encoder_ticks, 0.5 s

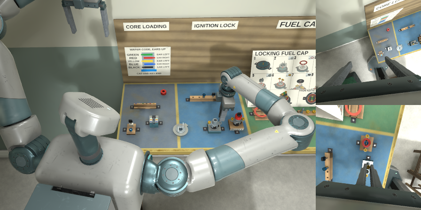R joints 107 64 -110 109 -83 85 -58, 541 -410 97, -3 0 -100, -98 -19 3, 13. L joints 149 22 -124 76 142 -100 41, 559 173 501, 0 0 -100, 0 -100 0, 128. Torso joints 662. Base. Camera -317 -287 1133, 64 14 -75, 19 -98 -2
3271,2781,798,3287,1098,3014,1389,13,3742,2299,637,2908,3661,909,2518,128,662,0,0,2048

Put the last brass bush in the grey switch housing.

3235,2727,782,3213,1134,3049,1362,0,3742,2299,637,2909,3661,909,2519,128,662,0,0,2048
